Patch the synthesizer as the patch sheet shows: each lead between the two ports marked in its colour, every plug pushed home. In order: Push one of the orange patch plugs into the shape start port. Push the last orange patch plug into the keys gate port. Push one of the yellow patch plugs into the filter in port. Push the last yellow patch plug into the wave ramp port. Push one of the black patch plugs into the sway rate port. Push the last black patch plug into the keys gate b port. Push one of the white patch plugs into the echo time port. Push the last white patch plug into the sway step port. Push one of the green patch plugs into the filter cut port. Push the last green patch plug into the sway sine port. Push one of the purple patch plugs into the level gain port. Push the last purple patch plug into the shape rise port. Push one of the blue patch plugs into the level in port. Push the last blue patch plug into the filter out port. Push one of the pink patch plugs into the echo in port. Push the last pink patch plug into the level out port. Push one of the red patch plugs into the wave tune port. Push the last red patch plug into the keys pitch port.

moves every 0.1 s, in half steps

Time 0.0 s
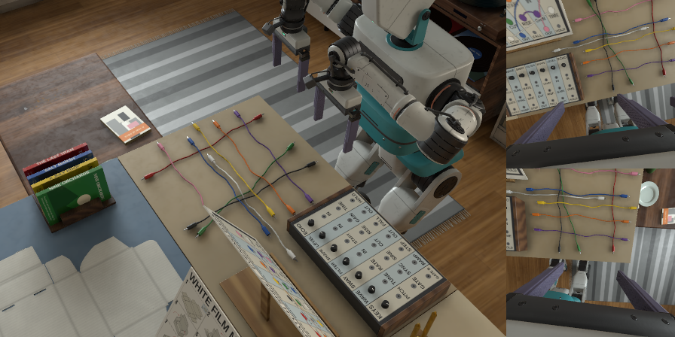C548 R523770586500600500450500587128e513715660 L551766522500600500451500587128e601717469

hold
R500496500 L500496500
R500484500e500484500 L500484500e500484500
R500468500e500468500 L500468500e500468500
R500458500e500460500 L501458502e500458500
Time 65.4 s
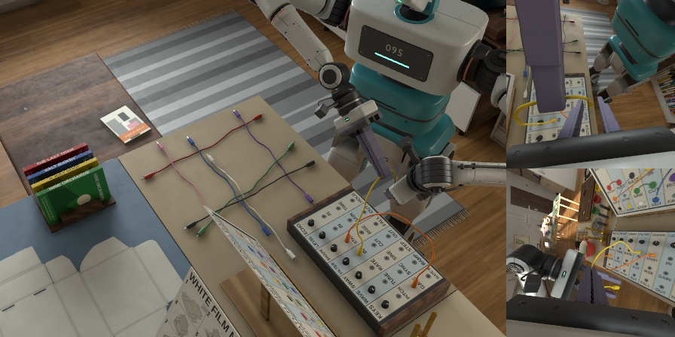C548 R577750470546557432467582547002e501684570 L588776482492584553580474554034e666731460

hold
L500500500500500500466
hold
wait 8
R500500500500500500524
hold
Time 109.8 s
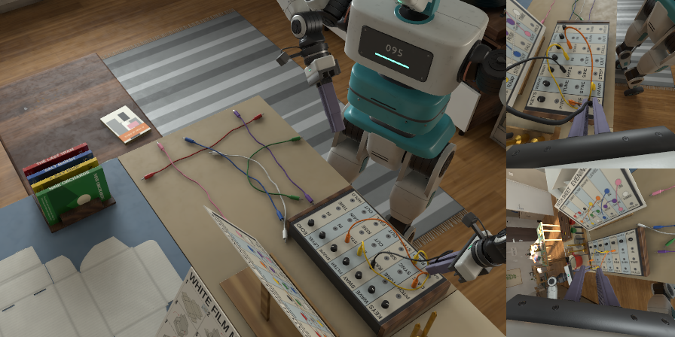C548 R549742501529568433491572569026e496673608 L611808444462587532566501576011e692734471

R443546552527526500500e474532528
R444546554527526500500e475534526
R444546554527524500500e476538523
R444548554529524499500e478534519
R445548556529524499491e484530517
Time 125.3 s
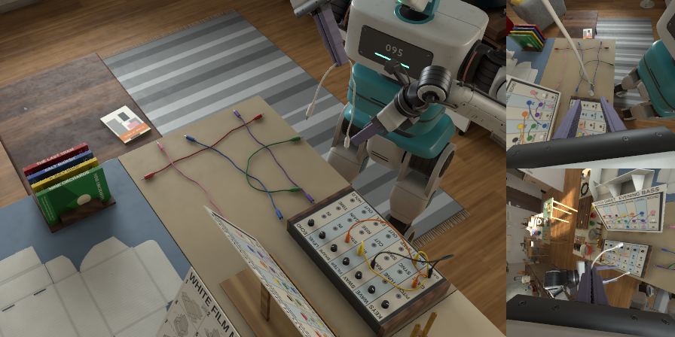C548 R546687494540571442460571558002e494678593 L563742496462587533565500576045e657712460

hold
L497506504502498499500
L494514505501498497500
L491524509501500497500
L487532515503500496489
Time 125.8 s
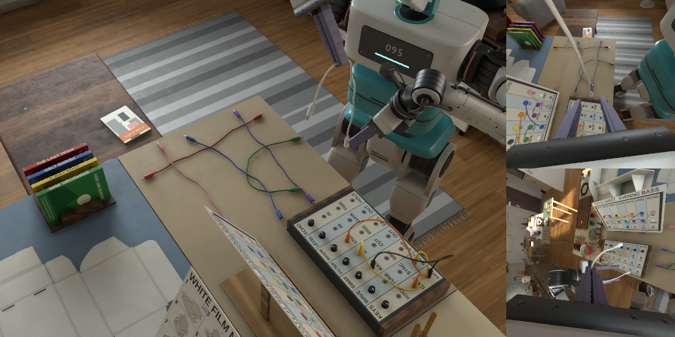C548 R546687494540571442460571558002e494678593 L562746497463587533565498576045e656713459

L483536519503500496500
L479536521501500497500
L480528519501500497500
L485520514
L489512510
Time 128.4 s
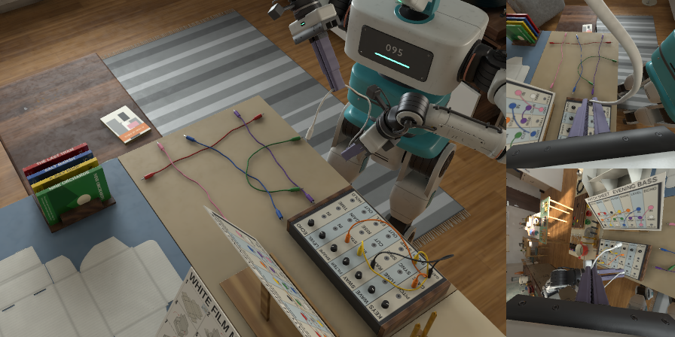C548 R546704494540571441460571558002e488687596 L558762499463587533565499576011e655721459

R498596501e482532513 L500602496
R498594501e483532511 L500606500
R500594500e484532508 L500604500
R501594502e487532504 L502602499
R500592500e487532502 L502598499
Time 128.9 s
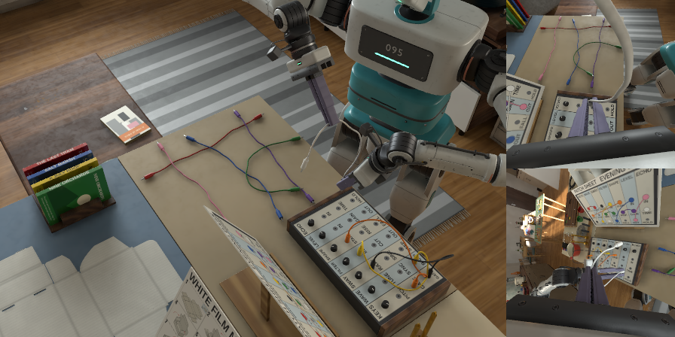C548 R546731494540571441460571558002e483696599 L558791499463587533565499576011e657734459

R500584500e490530498 L500576500
R500572500e493522499 L500550500
R500552500 L500530500
R501532502 L500518500
hold
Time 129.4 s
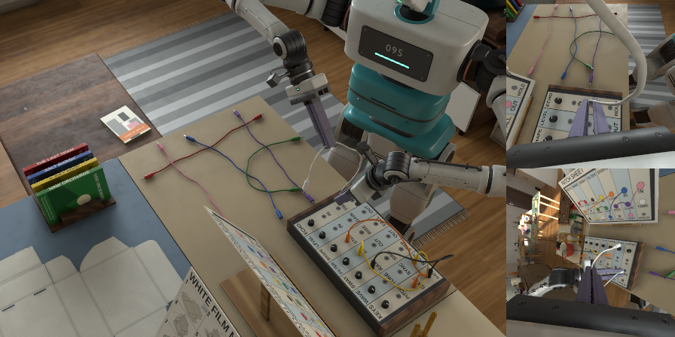C548 R546751494540571441460571558002e481702599 L558807499462587533565500576011e656740460

R498504501
hold
R500500500
hold
hold
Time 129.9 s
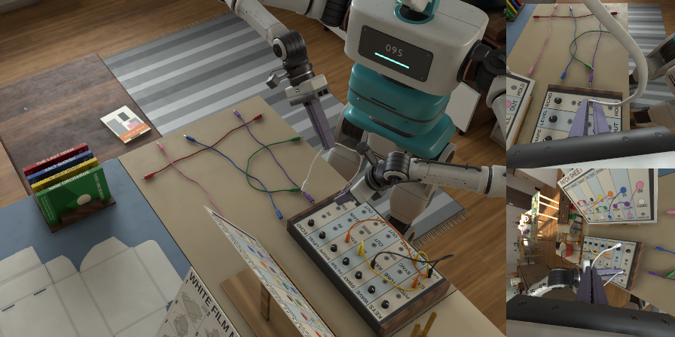C548 R546751494540571442460571558002e481702599 L558807499462587533565500576011e656740460

L500502500
L499506498
L500510500
L500512500
L500514500
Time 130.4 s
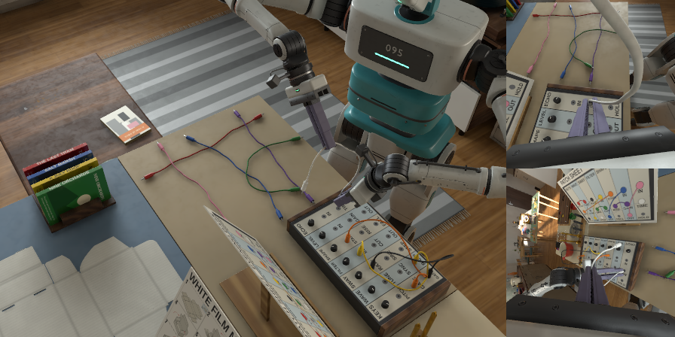C548 R546751494540571442460571558002e481702599 L558809498462587533565499576011e656741460

L500512500
L500508500
L500508500
hold
hold
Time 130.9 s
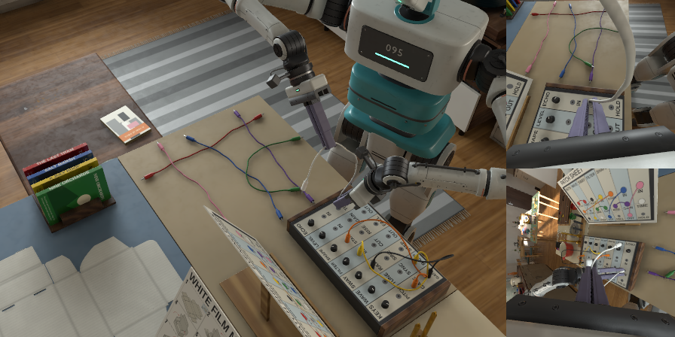C548 R546751494540571442460571558002e481702599 L558811499462587533565500576011e656742461

hold
L500508500
L500512500
L500518500
L500522500
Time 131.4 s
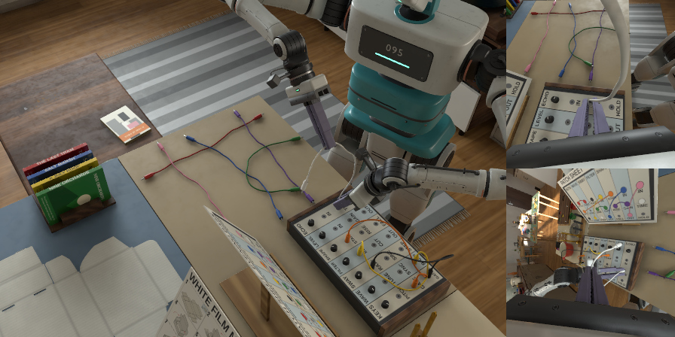C548 R546751494540571442460571558002e481702599 L558812499462586533565500576011e656742461

L500524500
L500522500
hold
hold
L500510500
L500504500
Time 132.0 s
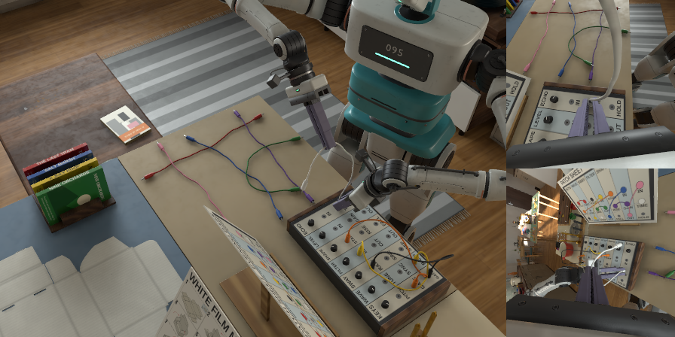C548 R546751494540571442460571558002e481702599 L558813499462586533565500576011e656743461

L500502500
hold
hold
L500502500500500500510
L502502499500500500508
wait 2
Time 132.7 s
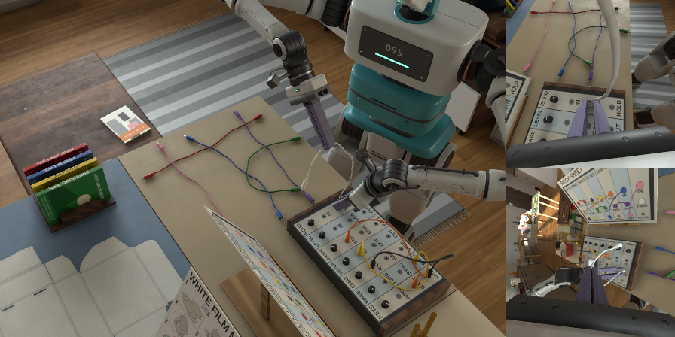C548 R546751494540571442460571558002e481702599 L558814499462586533565500576021e656743461

hold
hold
L499492498
L501482497
L506464495
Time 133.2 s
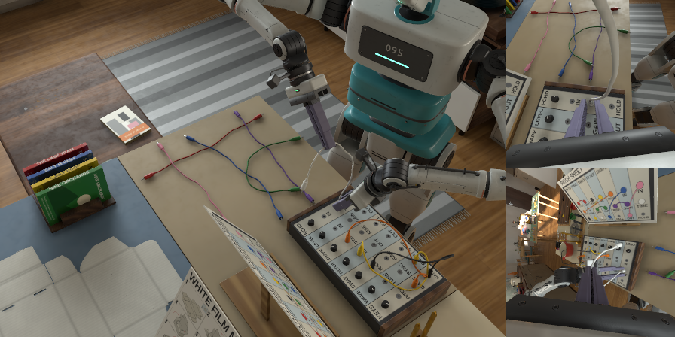C548 R546751494540571442460571558002e481702599 L558812498462587533565500576019e657742461

L510440493
L510420493e514458493
L503408496e507452492
L502402499
L503400496
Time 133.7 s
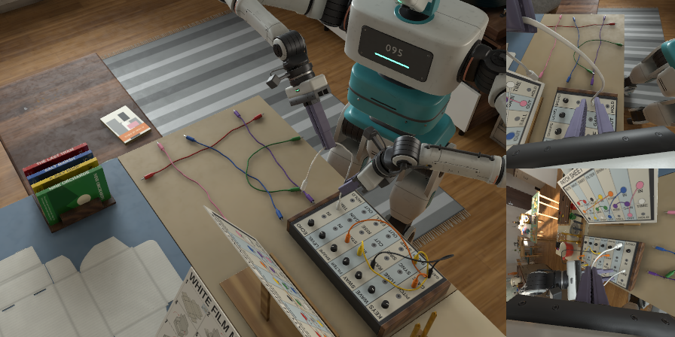C548 R546751494540571442460571558002e481702599 L560789497462587532565500576019e659732459

L508402494
L514404489
L509410478499504503526
L492422466495510507500e496468500
L466454458489516510500e472478498
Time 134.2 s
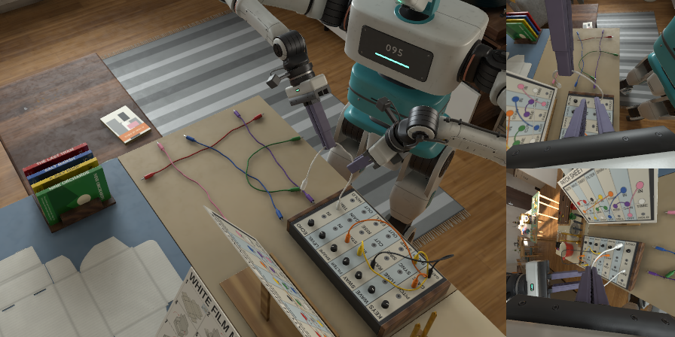C548 R546751494540571442460571558002e481702599 L561764491461586532567503574029e660722459

L436494455486522513500e454500496
L420520459486524516500e443514497
L424526462486522516500
L440522469489516514500
L459516480492510511500
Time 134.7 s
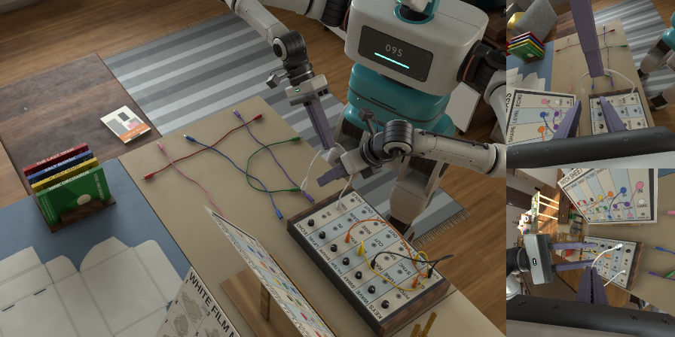C548 R546751494540571442460571558002e481702599 L543766481456584530579521558045e647724459

L477510489494506505500
hold
hold
hold
L495506503
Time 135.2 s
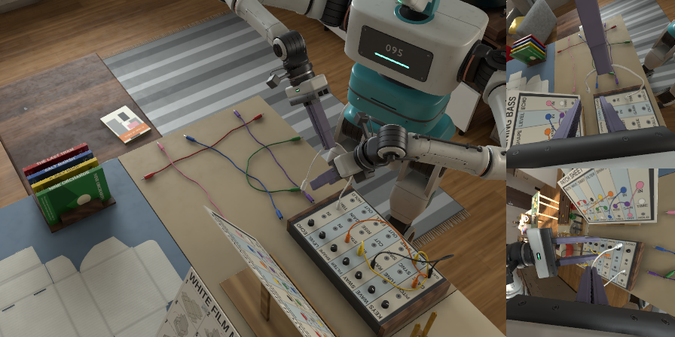C548 R546751494540571442460571558002e481702599 L540767479455584529580524555045e645725459

L489512505499500503500
L480520510
L473526513497500504489
L467532518
L468532520499500503500
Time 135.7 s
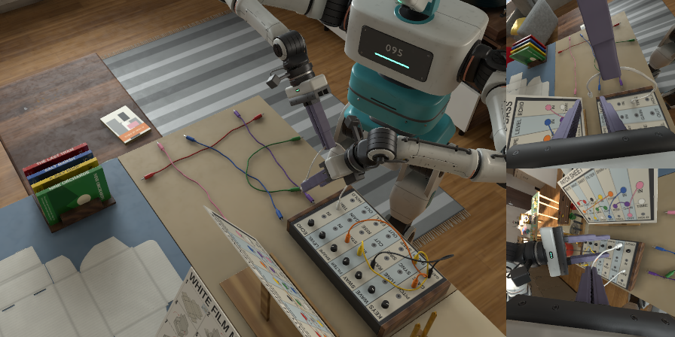C548 R546751494540571442460571558002e481702599 L534773483453584528580526554045e640728459

L474524519499498503500
L481518516
L488512512
L492506506
Le500496500
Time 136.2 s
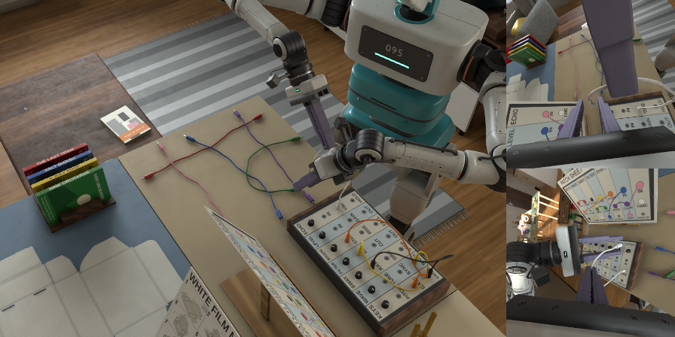C548 R546751494540571442460571558002e481702599 L529778487452583528579527555034e636730460

L500500500
hold
L500500500500500500466
L500500500
hold
hold
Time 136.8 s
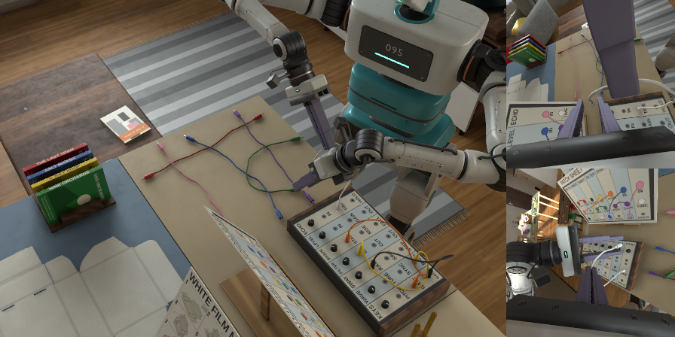C548 R546751494540571442460571558002e481702599 L529778487452583528579527555030e636730460

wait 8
R500500500500500500524
hold
hold
hold
hold
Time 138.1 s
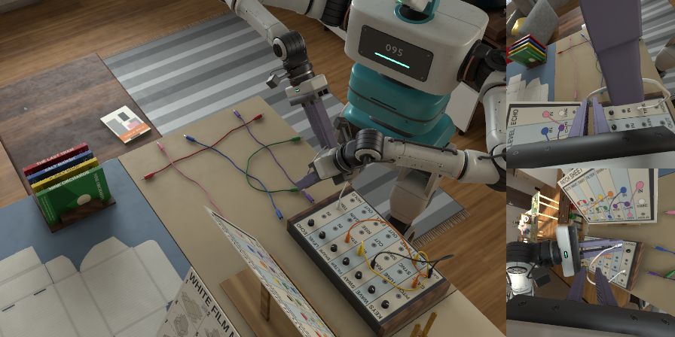C548 R546751494540571442460571558022e481702599 L529778487452583528579527555011e636730460

hold
R497494504
R495486509
R489470519 L506498499
R479452530 L515496495502498499500
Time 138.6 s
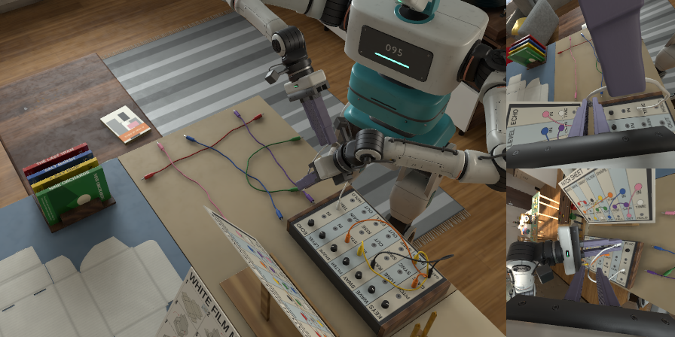C548 R544748497540571442460571558026e481701602 L530778486452583528579527555011e637730460

R467452547504498503500 L534490488503496496500
R456474566511496508500 L558484483504494494500
R451506577518496514500 L577478476505492493500
R450536580521496516500 L587474473509490491500e578482496
R452554579524494517500e502508541 L592474471509490491500
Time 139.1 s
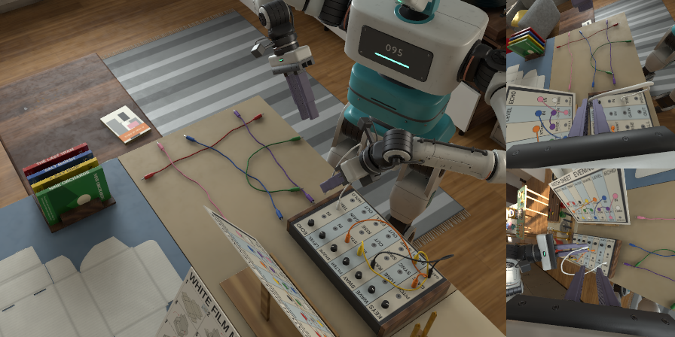C548 R533745515534580451452560564026e480703616 L547773481454584528576521562011e652727459

R452562579525494519500e502506537 L592474471508490489500
R452562579523494520500e501514535 L593472472508490489500
R451564577523494520500e502516532 L595472472509490491500
R452564575524494517491 L594474470509490491500
R455564573524494517500 L594474470508492489500
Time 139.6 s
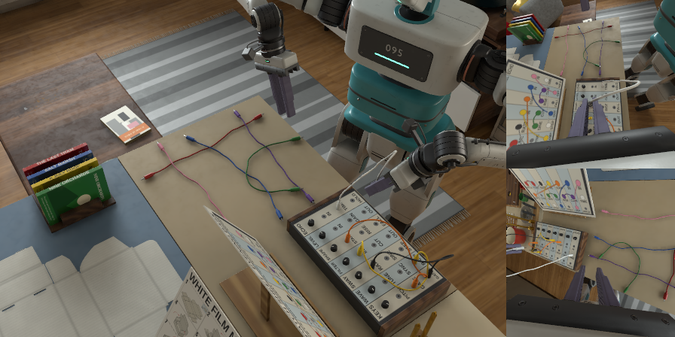C548 R519762536522593471440536571026e481708627 L573765473457585530570510571011e674724462

R456568570521494516500 L592474471508492489500
R455572568519496517500 L592478471508490489500
R459574567519496517500 L581504474509490491500
R463576560519496515500 L557548481505494493500
R465580552518496514500 L532582489
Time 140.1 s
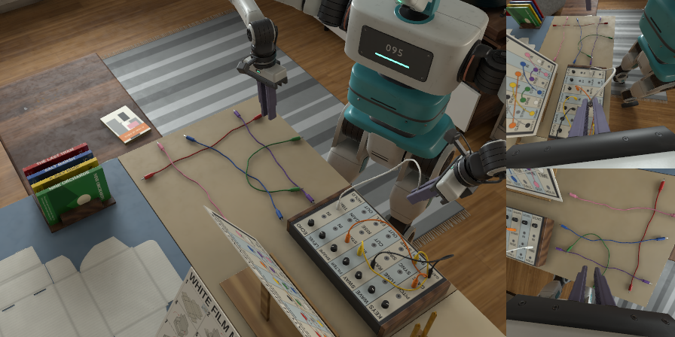C548 R508782555508599489433513573017e482715634 L595766466461586532564500577011e690724469

R469586546514496511500e503516510 L512594497501498497500
R476590538511498508500 L502598499
R483592528508498507500 L500600500e504514503
R486590518505498506500 L499600498
R492584511 L499594498498500501500
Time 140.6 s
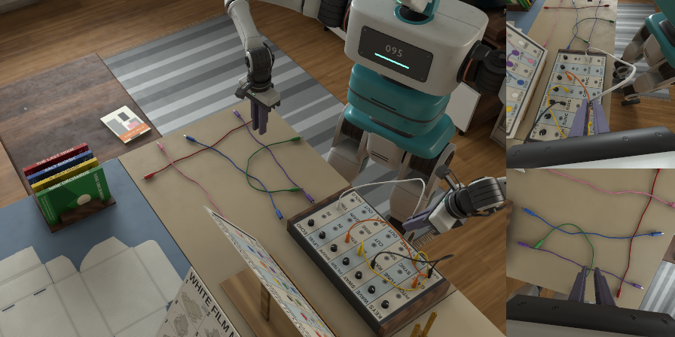C548 R501807564501600499430501572017e482721635 L597793465462587533564499577011e692730470

R498568505501500502500 L500580500
R499544503 L500556500
R500522500 L502536499
L502520499
L500510500
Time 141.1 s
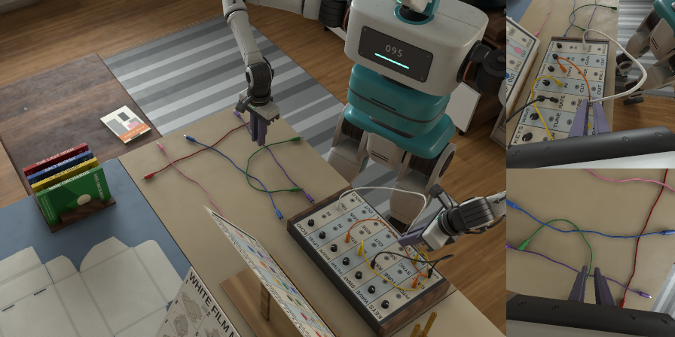C548 R501818565500600500430500572017e481723632 L597808465462587532564499577011e691734470

hold
hold
hold
L500502500
L500504500
L498508501
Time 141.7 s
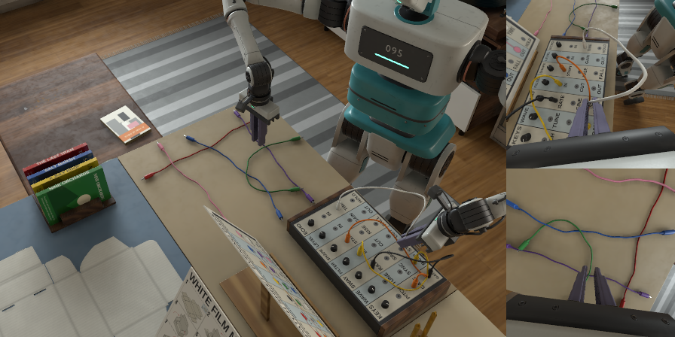C548 R501818565500600500430500572017e481723632 L597809465462587532564499577011e691734470

L497512499
L499514498
L500514500
L500510500
L500508500
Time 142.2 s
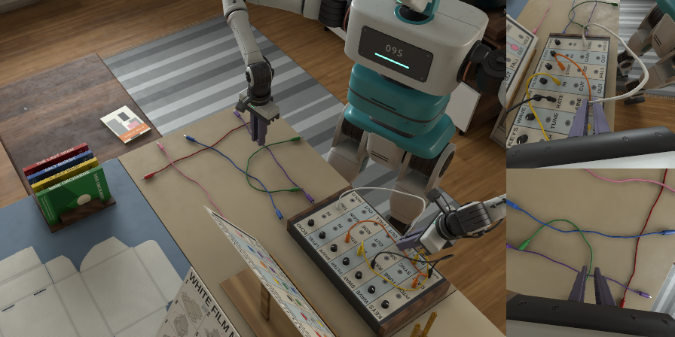C548 R501818565500600500430500572017e481723632 L596812465462587532564499577011e690735470

hold
hold
L500508500
R500502500 L500512500
R500510500 L500518500
R502520499 L500522500
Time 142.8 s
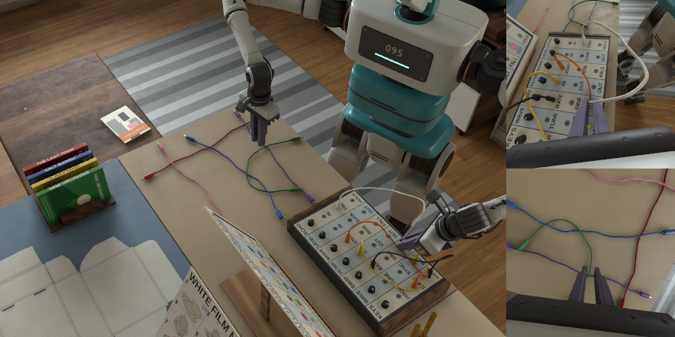C548 R501819565500600500430500572017e481723632 L596813465462587532564499577011e690736470

R502536499 L500524500
R502546499500502500500 L500524500
R502542499
R499532498
R499520498 L500510500
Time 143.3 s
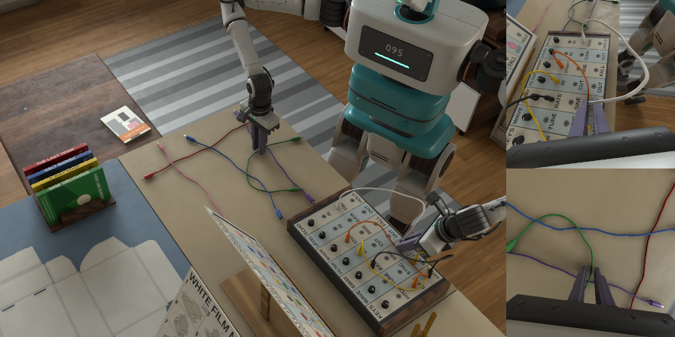C548 R502829565500600500431500572017e480726628 L596814465462586532564500577011e690736470

R499512498 L500504500
L500502500
R500506500500500500483
hold
hold
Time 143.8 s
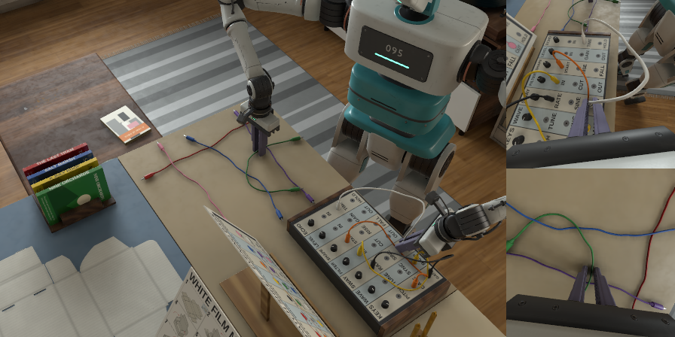C548 R502830565500600500431500572016e479727627 L596814465462587532564500577011e690736470

hold
hold
hold
R497498499
R497486499
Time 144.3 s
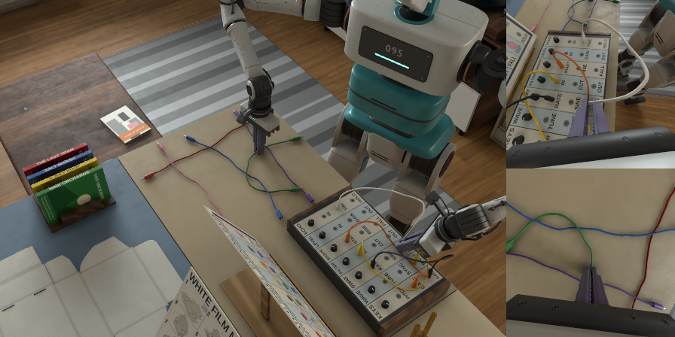C548 R502830565500600500431500572002e479727627 L596814465462587532564500577011e690736470

R494466487
R488446470
R477434453
R469430442
R469428435
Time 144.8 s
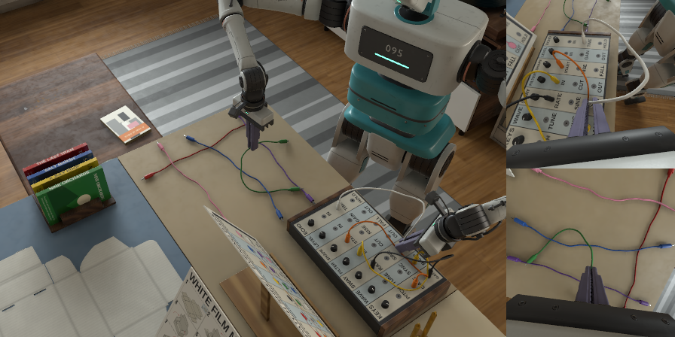C548 R496813554500600500431500572002e479722624 L596814465462587532564499577011e690736470

R469424437496500497500
R475418443493502495500
R478412451490502494500
R483408457487502491500
R488404466482504486500e505480520
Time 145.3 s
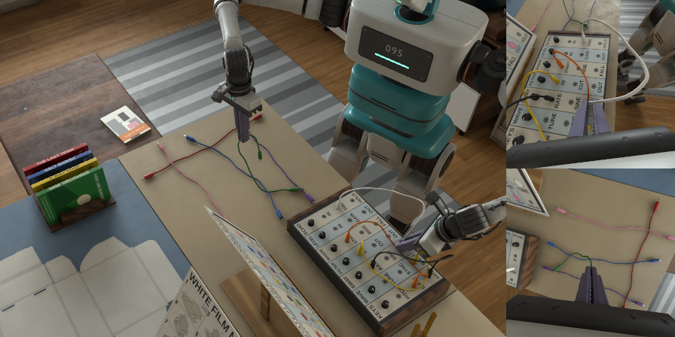C548 R490791540506600492432510573002e478716620 L596814465462587532564499577011e690736470

R490400471481504483500e506480526
R494398474481504483500e506482522
R495398476479504484500
R496398478479504484500
R495398476478504482500
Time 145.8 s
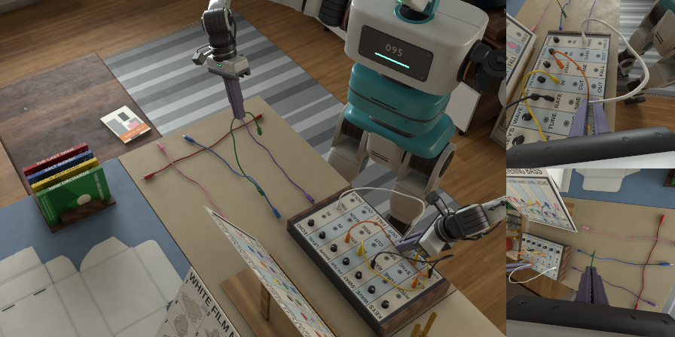C548 R488760533522593470439537570002e480712626 L596814465462587532564499577011e690736470

R495398476478504482500
R495400476481504483500
R496408478481504485500e503482496
R498426481485504487500
R497452490489502492500
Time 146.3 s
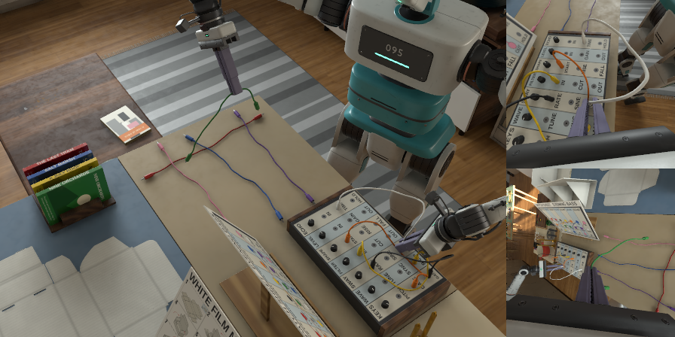C548 R487735527534582454448557564002e481708626 L596814465462587532564499577011e690736470

R497476495
R499492498497500499500
R501498497
hold
hold
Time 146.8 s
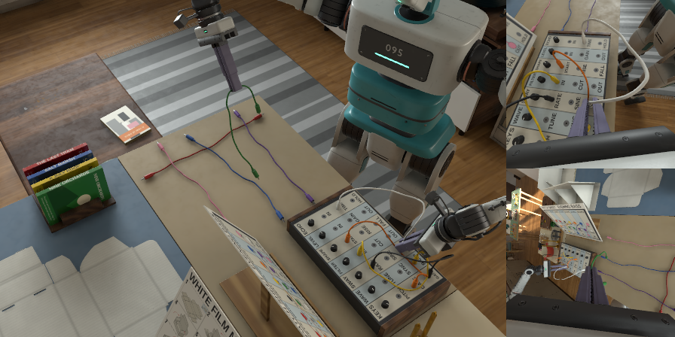C548 R487733527534581453449559563002e481708626 L596814465462587532564499577011e690736470

hold
hold
hold
hold
hold
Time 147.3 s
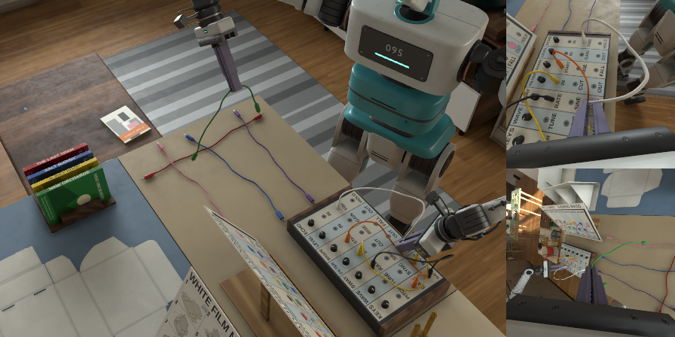C548 R487733527534581453449559563002e481708626 L596814465462587532564499577011e690736470

hold
hold
hold
hold
hold
